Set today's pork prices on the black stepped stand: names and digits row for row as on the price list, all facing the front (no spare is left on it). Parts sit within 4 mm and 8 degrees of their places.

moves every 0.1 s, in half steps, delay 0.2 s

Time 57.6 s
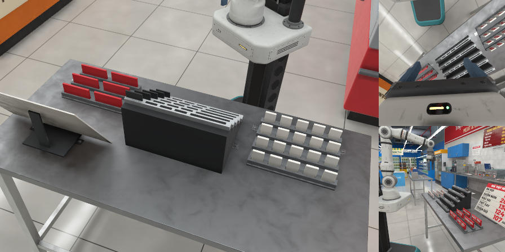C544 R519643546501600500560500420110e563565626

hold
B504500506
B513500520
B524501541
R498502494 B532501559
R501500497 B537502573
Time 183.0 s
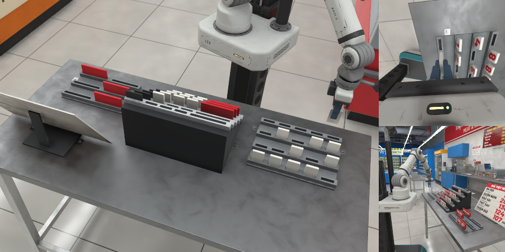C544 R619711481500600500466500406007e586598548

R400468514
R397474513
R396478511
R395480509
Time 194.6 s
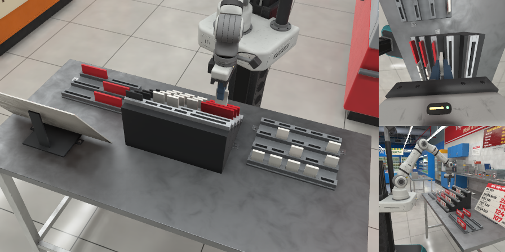C544 R523690476501600500466500406007e540583555

R416514507
R437520505
R464524502
R485520500
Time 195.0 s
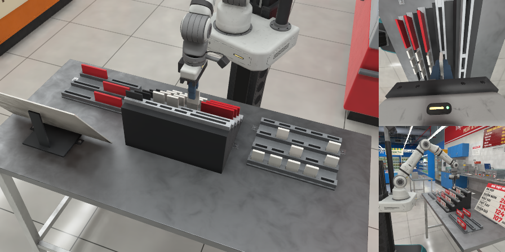C544 R503692478501600500466500406007e531585555

R496514502
R500508500
hold
hold
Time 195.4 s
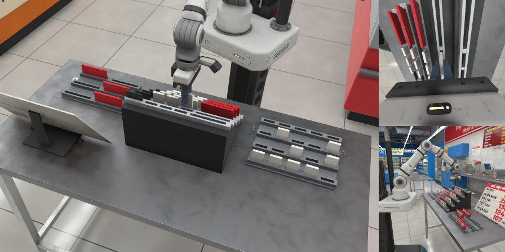C544 R500696478500600500466500406007e528587553

hold
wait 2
R501506502
R502514499
R502518499
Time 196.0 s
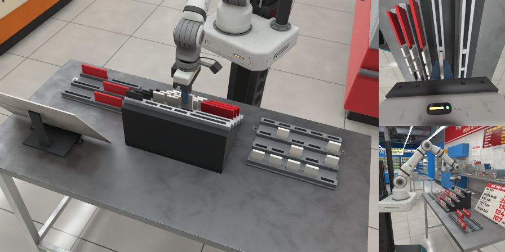C544 R500696478500600500466500406007e528588553

R500518500
R500520500
R500522500
R500514500
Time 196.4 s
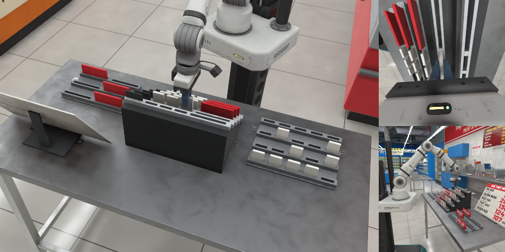C544 R500699478500600500466500406007e528589551

hold
hold
hold
R500500500500500500513
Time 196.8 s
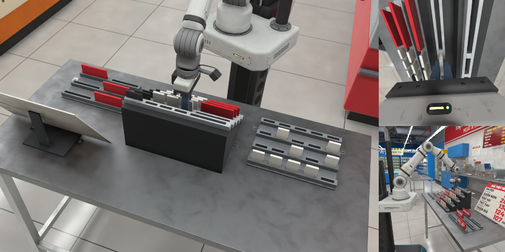C544 R500703478500600500466500406007e527590550

hold
hold
hold
hold
hold
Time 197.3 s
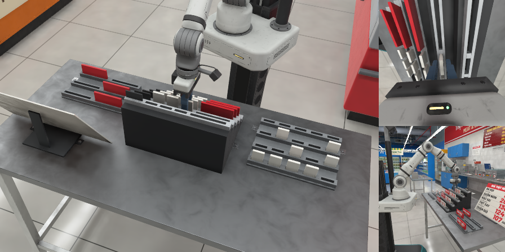C544 R500703478500600500466500406020e527590550

R500482500
R496464502
R481442512
R461434525
R436446540
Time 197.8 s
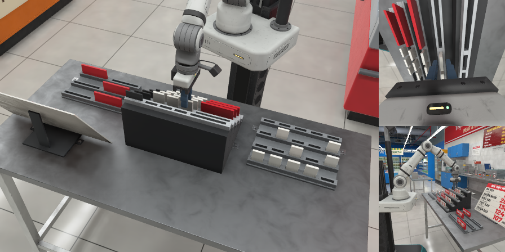C544 R500698478500600500466500406020e528589552

R417470550
R408492554
R408508554
R409520553
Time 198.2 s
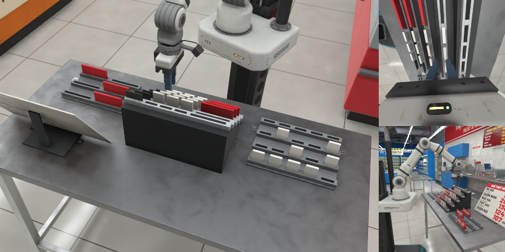C544 R487688486500600500466500406020e524584559

R409528553501500502500
R411536550
R412542550
R416546548
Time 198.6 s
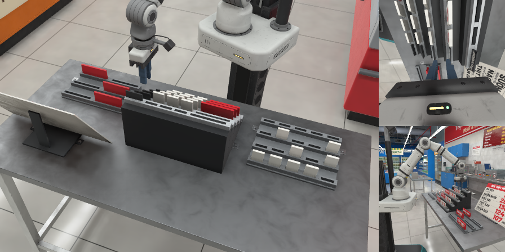C544 R465693499500600500466500406020e515585563

R418550547
R420556547
R423562543
R430564540
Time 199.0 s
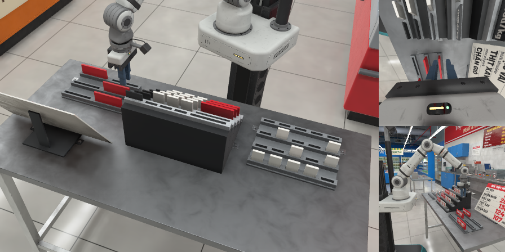C544 R447703510500600500466500406020e504590564

R439564536
R455560527
R468552518
R482536510
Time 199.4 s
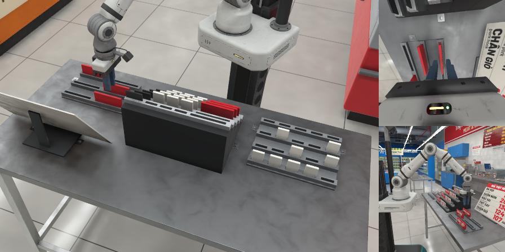C544 R433717518500600500466500406020e492599564

R493524505
R499514503
R500508500
hold
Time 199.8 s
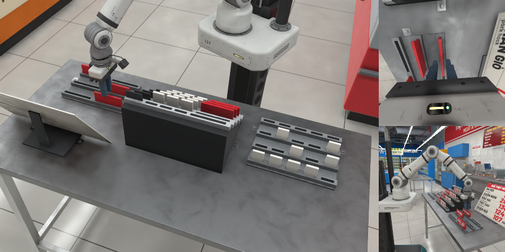C544 R430725520500600500466500406020e487605563

hold
hold
R500522500
R500542500500500500494
R500542500
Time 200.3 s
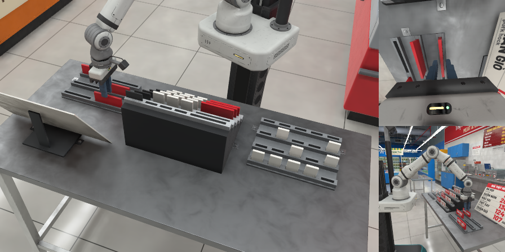C544 R430725520500600500466500406020e487605563

R500528500
R501514502
hold
R500500500
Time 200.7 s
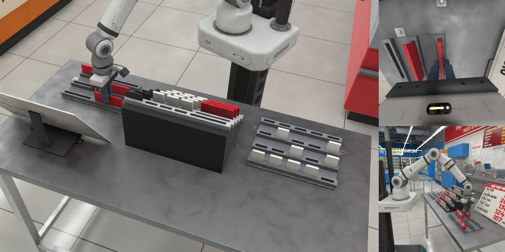C544 R430733520500600500466500406014e484610561

R500500500500502500486
hold
R500500500500500500500
hold
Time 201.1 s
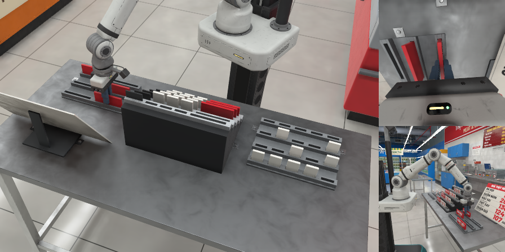C544 R430734520500600500466500406008e484610561

hold
hold
R500482500
R502460499
R507428497
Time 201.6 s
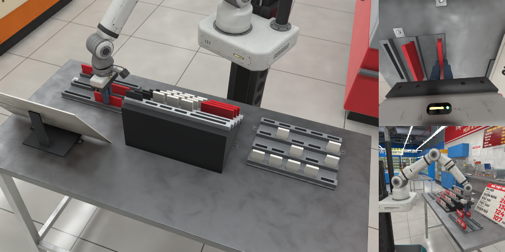C544 R430734520500600500466500406007e484610561

R515406494
R531398485
R548402475
R560410468
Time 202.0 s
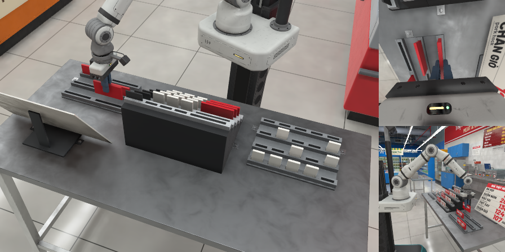C544 R432718519500600500465500406007e489602564

R568418465
R573426463
R581430460
R584436456
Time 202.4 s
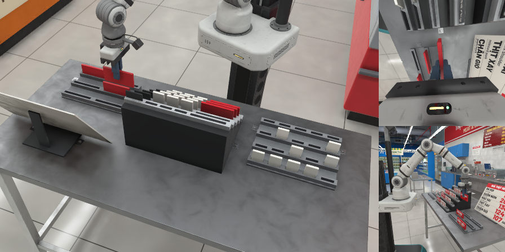C544 R445699511499600500466500406007e501591566

R585442456
R589450454
R591456453
R594462450
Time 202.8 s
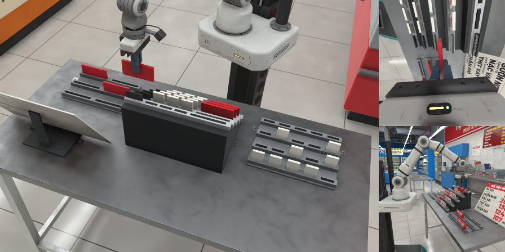C544 R461687503499600500466500406007e514583567

R596468449
R598476448
R598482448
R598492448
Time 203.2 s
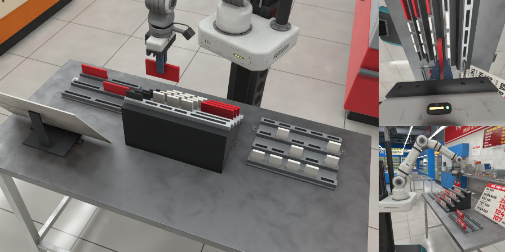C544 R483678491499600500466500406007e524580566

R598500448
R598514448
R594526450
R577544457
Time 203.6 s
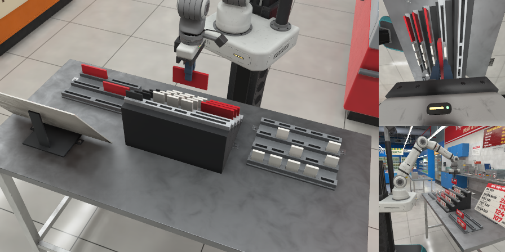C544 R505677479499600501466500406007e532581562

R558556467
R532562482
R511560495
R501544502
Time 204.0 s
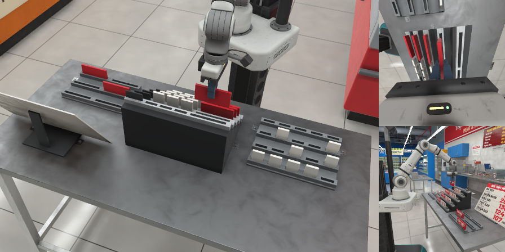C544 R520687471499600501466500406007e538585553

R498528501
R500514500
R500508500
hold
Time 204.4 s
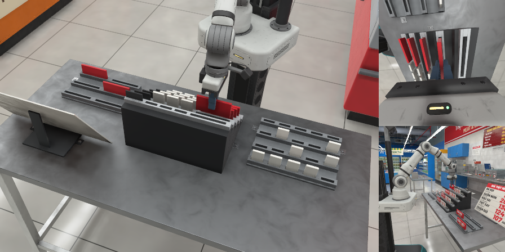C544 R520696471500600500466500406007e537588549

hold
hold
R500506500
R502514499
R502518499
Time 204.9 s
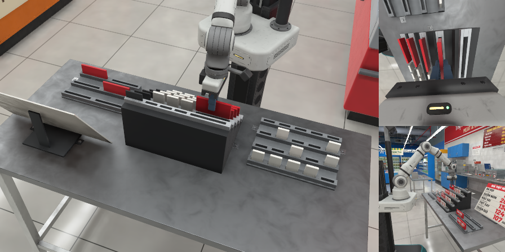C544 R520696471500600500466500406007e537589549

R501518502
R499520503
R500520500
R500512500
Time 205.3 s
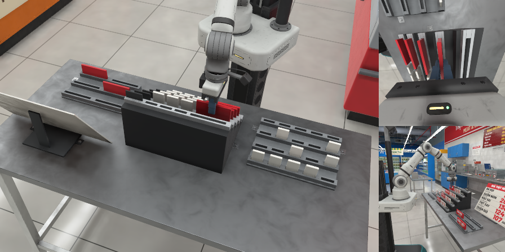C544 R520700471500600500466500406007e537590547

hold
hold
hold
R500500500500500500513
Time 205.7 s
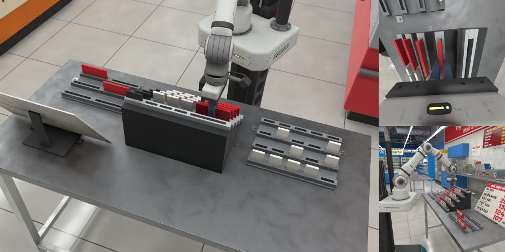C544 R520703471500600500466500406007e537591546

hold
hold
hold
hold
hold
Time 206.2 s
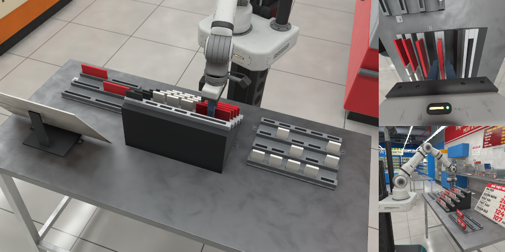C544 R520703471500600500466500406020e537591546

R500484500
R504464500
R522444500
R543434499
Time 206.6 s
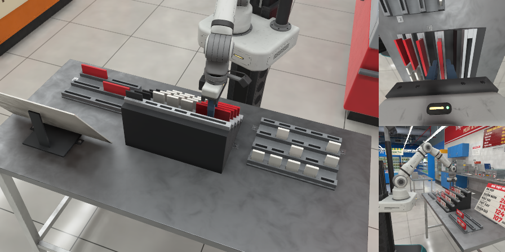C544 R520701471500600500466500406020e537590547

R572452496
R595480488
R604506480
R602522475
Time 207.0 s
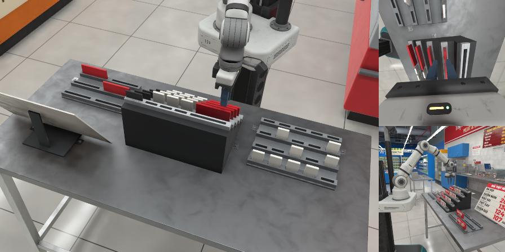C544 R532690470500600500466500406020e542586551

R595536469
R592546466
R588552461
R583556459
